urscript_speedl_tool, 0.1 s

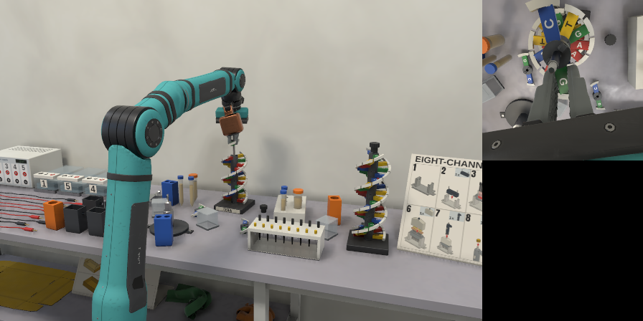R -33 323 1543, 1 99 15, 99 0 -12, 13. Base. Camera 590, 0 25 97, 100 1 0

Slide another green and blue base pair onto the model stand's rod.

speedl(in_tool([-0.017, 0.002, 0.091, 0.00, 0.00, 0.00]), a=5)
rq_move(255)
set_base([0.000, 0.000, 0.00])
